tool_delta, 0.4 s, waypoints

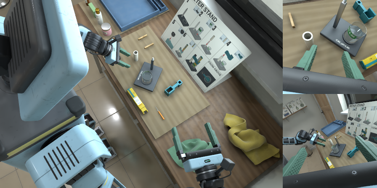R 171 627 126, -20 14 97, 96 21 17, 110. L -58 863 525, 69 72 1, 1 0 -100, 57. Base. Camera 965, 1 93 37, 100 -1 0

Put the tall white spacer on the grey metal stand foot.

R500501500 L504443509508498491497 B500500500
